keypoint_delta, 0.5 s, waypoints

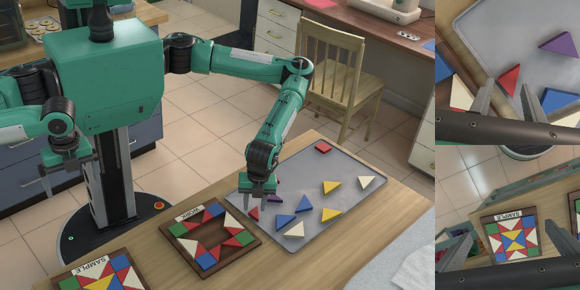R -335 812 856, 0 100 0, 86 0 50, 110. L 151 1028 1007, -1 100 0, 100 1 -2, 41. Base. Camera 1853, 2 62 79, 100 -4 0

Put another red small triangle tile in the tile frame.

R500499500 L499519498501499499501499499 B500500500
